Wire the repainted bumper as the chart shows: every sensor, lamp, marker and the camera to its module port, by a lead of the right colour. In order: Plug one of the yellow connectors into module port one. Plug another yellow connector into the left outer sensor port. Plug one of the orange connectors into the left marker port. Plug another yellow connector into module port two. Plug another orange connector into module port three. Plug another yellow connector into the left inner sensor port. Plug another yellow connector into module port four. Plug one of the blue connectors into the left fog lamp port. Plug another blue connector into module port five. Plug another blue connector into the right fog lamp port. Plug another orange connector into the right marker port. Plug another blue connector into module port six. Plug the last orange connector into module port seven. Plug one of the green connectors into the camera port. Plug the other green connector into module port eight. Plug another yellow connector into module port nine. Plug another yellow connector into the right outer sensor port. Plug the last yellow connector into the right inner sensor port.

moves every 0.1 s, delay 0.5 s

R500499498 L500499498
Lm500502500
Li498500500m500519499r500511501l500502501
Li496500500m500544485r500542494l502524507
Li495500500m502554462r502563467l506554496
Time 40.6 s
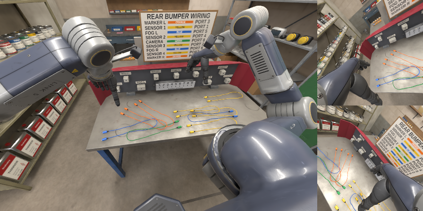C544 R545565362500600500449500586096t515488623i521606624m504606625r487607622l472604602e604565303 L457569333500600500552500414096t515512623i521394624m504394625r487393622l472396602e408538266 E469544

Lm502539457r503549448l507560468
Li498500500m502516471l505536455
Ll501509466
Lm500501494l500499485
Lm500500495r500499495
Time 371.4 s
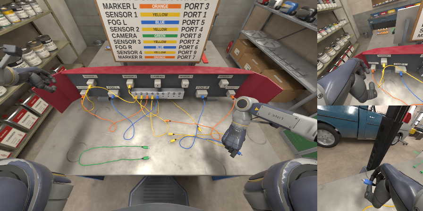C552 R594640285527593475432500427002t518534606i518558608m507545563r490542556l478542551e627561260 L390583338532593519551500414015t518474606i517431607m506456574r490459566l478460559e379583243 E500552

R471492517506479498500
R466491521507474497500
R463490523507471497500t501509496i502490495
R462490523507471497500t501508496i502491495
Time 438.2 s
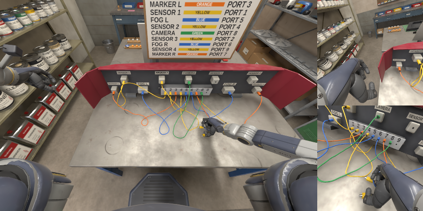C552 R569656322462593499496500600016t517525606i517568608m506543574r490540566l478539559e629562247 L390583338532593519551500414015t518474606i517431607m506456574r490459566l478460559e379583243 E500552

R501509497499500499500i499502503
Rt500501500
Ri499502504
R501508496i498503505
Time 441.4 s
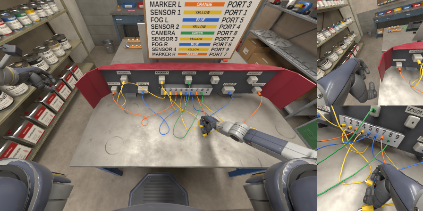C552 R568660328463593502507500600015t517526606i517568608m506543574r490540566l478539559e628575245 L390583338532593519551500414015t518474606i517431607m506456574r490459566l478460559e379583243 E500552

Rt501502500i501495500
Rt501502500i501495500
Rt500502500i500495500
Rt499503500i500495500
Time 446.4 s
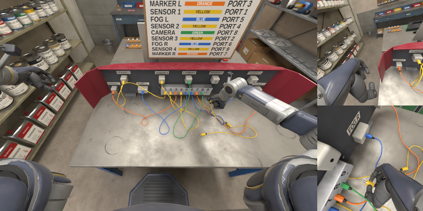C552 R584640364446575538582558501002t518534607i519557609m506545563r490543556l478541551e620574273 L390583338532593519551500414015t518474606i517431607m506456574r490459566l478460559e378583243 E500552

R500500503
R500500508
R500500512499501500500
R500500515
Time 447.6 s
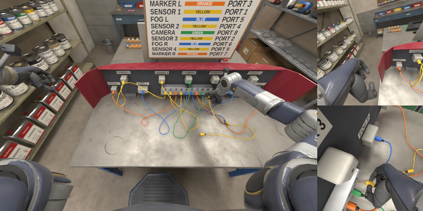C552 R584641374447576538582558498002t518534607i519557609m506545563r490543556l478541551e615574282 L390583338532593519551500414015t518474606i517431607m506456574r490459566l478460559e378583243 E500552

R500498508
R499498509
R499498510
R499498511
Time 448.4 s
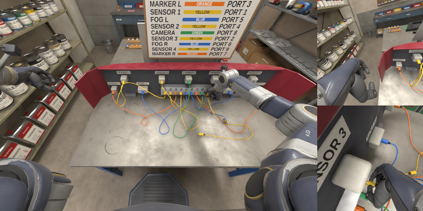C552 R584641381447576537582558498002t516534606i518557609m506545563r490543556l478541551e611574288 L390583338533593519551500414015t518474606i517431607m506456574r490459566l478460559e378583244 E500552

R499497506
R500499502
R500499500
R500499498
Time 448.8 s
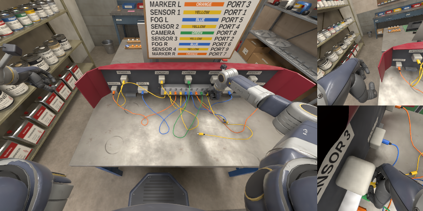C552 R584641383447576537582557498001t512535606i518557609m506545563r490543556l478541551e610574290 L390583338532593519551500414015t518474606i517431607m506456574r490459566l478460559e378583244 E500552

R500499500
R500499503
R500499504
hold
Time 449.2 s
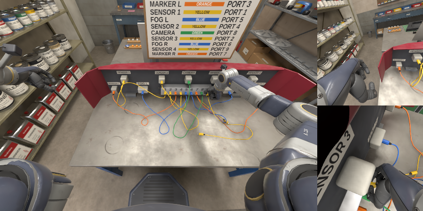C552 R584641382447576538582558497001t512535606i519557609m506545563r490543556l478541551e610574289 L390583338532593519551500414015t518474606i517431607m506456574r490459566l478460559e378583244 E500552

hold
R499498505
R498496507
R498495509
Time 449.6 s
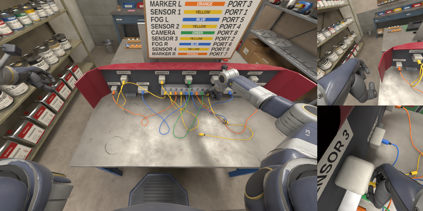C552 R585641381447576537582557498001t513535606i519557609m506545563r490543556l478541551e611574288 L390583338532593519551500414015t518474606i517431607m506456574r490459566l478460559e378583243 E500552

R498495510501499500500
R499496508501496500500
R499497506502494500500
R498497506501502500500
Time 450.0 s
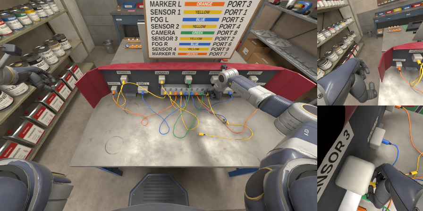C552 R584641382448577537582557497001t513535606i519557609m506545563r490543556l478541551e610574289 L390583338533593519551500414015t518474606i517431607m506456574r490459566l478460559e378583244 E500552

R497498506501511500500
R497499506503509500500
R497499506505503500500
R498500506507497500500
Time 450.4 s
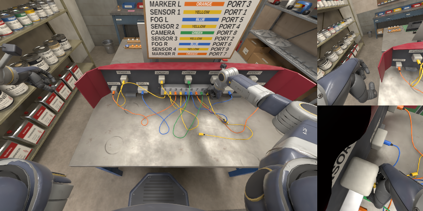C552 R584641383446577535582557500001t513535606i518557609m506545563r490543556l478541551e609574290 L390583338532593519551500414015t518474606i517431607m506456574r490459566l478460559e378583244 E500552

R499500506507492500500
R500500507500490500500
R500499507494491500500
R499498506495498500500
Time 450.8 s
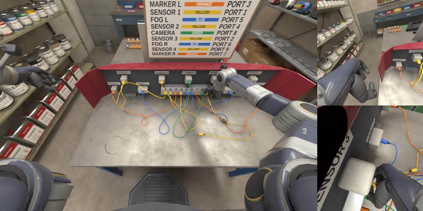C552 R584641383451576542582557493001t513535606i518557609m506545563r490543556l478541551e609574291 L390583338532593519551500414015t518474606i517431607m506456574r490459566l478460559e378583244 E500552

R498498504499504500500
R499499502501504500500
R500500500
R500500499500500500500
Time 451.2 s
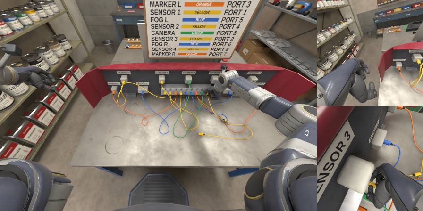C552 R584641384447575538582557502001t513535606i518557609m506545563r490543556l478541551e611574289 L390583338532593519551500414015t518474606i517431607m506456574r490459566l478460559e378583244 E500552

R501501498
R501500500
R500500502
R500500503
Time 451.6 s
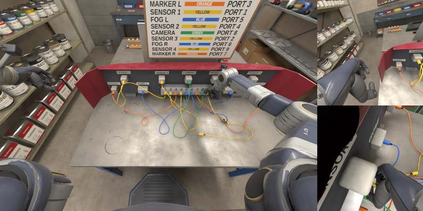C552 R584641383448576538582557498001t513535606i518557609m506545563r490543556l478541551e610573289 L390583338532593519551500414015t518474606i517431607m506456574r490459566l478460559e378583244 E500552

hold
hold
R501500501t504516491i503483489
R501500500t501506498i501494497
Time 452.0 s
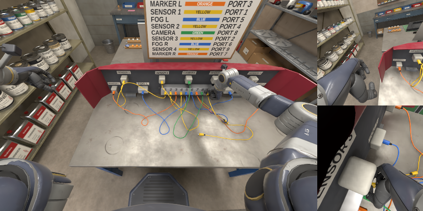C552 R585641382448577538582557497001t514535606i519557609m506545563r490543556l478541551e610573289 L390583338533593519551500414015t518474606i517431607m506456574r490459566l478460559e379583243 E500552

Rt500499500i500501500
Rt500498500i499502500
Rt501496501i500503500
Rt501495501i500504500
Rt501491500i499510499m500499505r500498504l500500503
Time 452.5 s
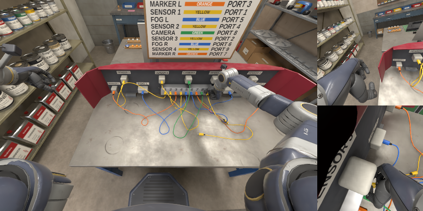C552 R585641382448577538582557498001t514535606i519557609m506545563r490543556l478541551e610573289 L390583338533593519551500414015t518474606i517431607m506456574r490459566l478460559e379583243 E500552

Rt502493500m500500506r500499504l500499503
Rt502498499i499505498m500500506r500498507l501498506
R501499498i500500499m500500506r500500504l501499503
R503497498t501502500m500499505r500500503l500500503
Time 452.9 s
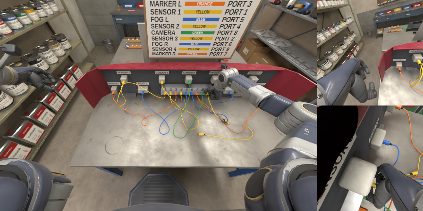C552 R585641382448576538582557498005t514532607i518560609m506545563r490543556l478541551e610573289 L390583338533593519551500414015t518474606i517431607m506456574r490459566l478460559e379583243 E500552

R505493496t501501500r500500502l500500502
R507488492r500500502
R508483485r500500502l501500502
R507480477
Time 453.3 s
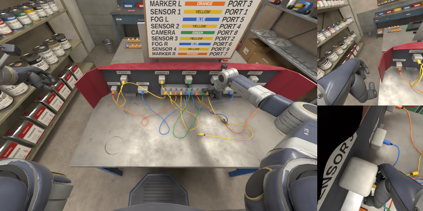C552 R585641382448576538582557498018t516524607i517569608m506544569r490541561l478540555e610573289 L390583338532593519551500414015t518474606i517431607m506456574r490459566l478460559e378583243 E500552

R506479470r500499501l501500501
R504479464e519494470
R502479461
R500482463
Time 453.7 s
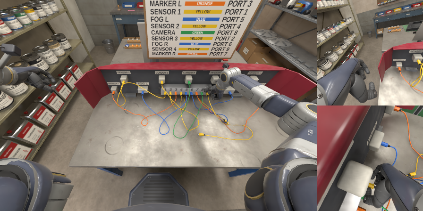C552 R586639381448577538582557498015t517526606i517568608m506543574r490541564l478539558e612572287 L390583338532593519551500414015t518474606i517431607m506456574r490459566l478460559e379583243 E500552

R500485470
R500490480
R500494488
hold
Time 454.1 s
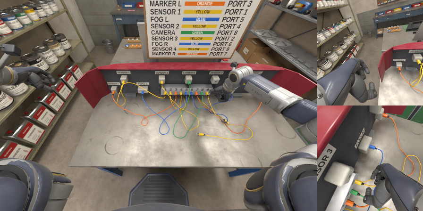C552 R589629368448576538582557498015t517526606i517568608m506543574r490540566l479539559e620568276 L390583338533593519551500414015t518474606i517431607m506456574r490459566l478460559e378583243 E500552

hold
hold
R495499496500498499500
R488499493501496497500
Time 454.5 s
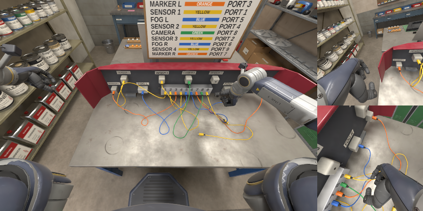C552 R589623356448576538582557498015t517526606i517568608m506543574r490540566l479539560e625565266 L390583338533593519551500414015t518474606i517431607m506456574r490459566l478460559e378583243 E500552

R478498488501492494500
R468498483502489491500
R460498478502486489500
R455497476502485488500
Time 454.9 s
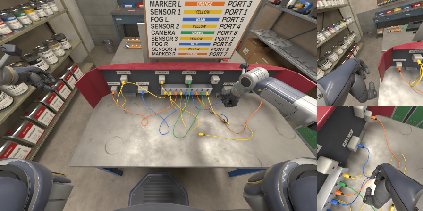C552 R589623355448576538582557498015t517526606i517568608m506543574r490540566l479539560e625565264 L390583338532593519551500414015t518474606i517431607m506456574r490459566l478460559e378583243 E500552

R454497475503484487500
R453498475504484487500e485493530
R453498475504484488500
R453498475505484489500
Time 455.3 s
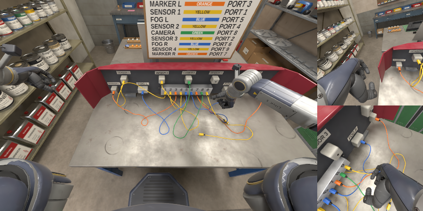C552 R580622350451580533586550508015t517526606i517568608m506543574r490540566l479539560e625562266 L390583338532593519551500414015t518474606i517431607m506456574r490459566l478460559e378583243 E500552

R454498475506484489500
R454498475507485489500
R458498477506486490500
R464498480505487491500
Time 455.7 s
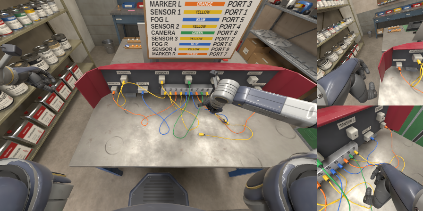C552 R563622340459587527590534528015t517526606i517568608m506543574r490540566l479539560e621557276 L390583338532593519551500414015t518474606i517431607m506456574r490459566l478460559e379583243 E500552

R475499485504491494500
R486500490502495497500e478496514
R494500495501498499500e489495507
Re497498502
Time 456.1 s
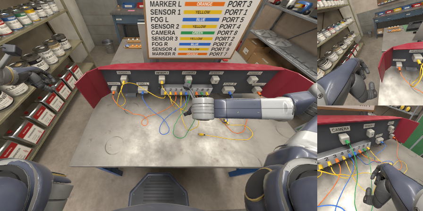C552 R540621328470591527584512554015t517526606i517568608m506543574r490540566l479539560e607555293 L390583338532593519551500414015t518474606i517431607m506456574r490459566l478460559e379583243 E500552

hold
hold
hold
B501495500
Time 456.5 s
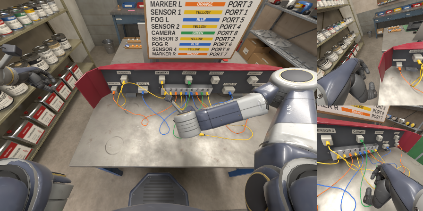C552 R529621322475593528576501565015t517526606i517568608m506543574r490540566l479539560e593555305 L390584338533593519551500414015t518474606i517431607m506456574r490459566l478460559e379583243 E500552

B502487500
R503500499 B504477500
B506468500
B508460500
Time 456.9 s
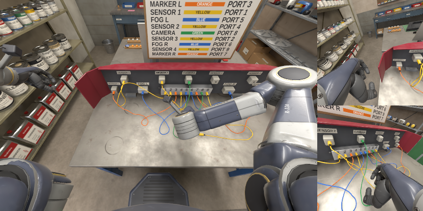C552 R528621322475593528576500566015t517526606i517568608m506543574r490540566l479539560e592554305 L390583338533593519551500414015t518474606i517431607m506456574r490459566l478460559e379583243 E500552

R503500500500499500500 B509453500
B509446500
B510441500
B511437499
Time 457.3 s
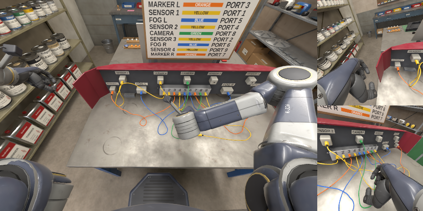C552 R529621322475593528576500565015t517526606i517568608m506543574r490540566l479539560e594554305 L391584338533592519551500414015t518474606i517431607m506456574r490459566l478460559e381583243 E500552

B512434499
B512433500
B513433500
B512434500
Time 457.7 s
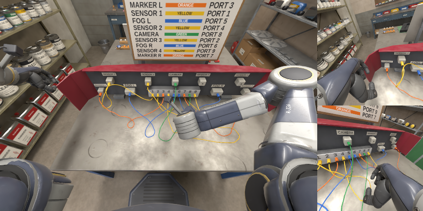C552 R529621322475593528575500566015t517526606i517568608m506543574r490540566l479539560e593554305 L391583338533593519550500414015t518474606i517431607m506456574r490459566l478460559e379583243 E500552

B511436500
B511440500
B510446499
B509452499
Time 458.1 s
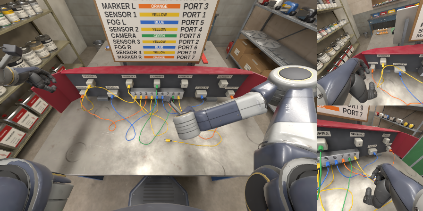C552 R528621322475593528575500566015t517526606i517568608m506543574r490540566l479539560e592554305 L390583338532593519551500414015t518474606i517431607m506456574r490459566l478460559e379583243 E500552

B507459500
B506467500
R498499498 B504476500
B503485500
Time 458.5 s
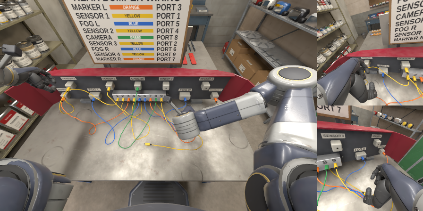C552 R528621322475593528575500566015t517526606i517568608m506543574r490540566l479539560e592554305 L390583338532593519551500414015t518474606i517431607m506456574r490459566l478460559e378583243 E500552

B501493500
hold
hold
hold
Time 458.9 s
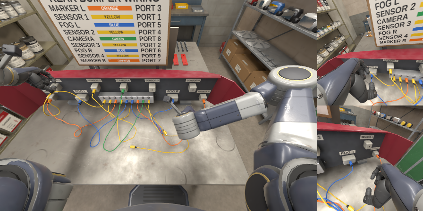C552 R528621322475593528575501566015t517526606i517568608m506543574r490540566l479539560e591554305 L390583338532593519551500414015t518474606i517431607m506456574r490459566l478460559e378583242 E500552

hold
hold
hold
hold
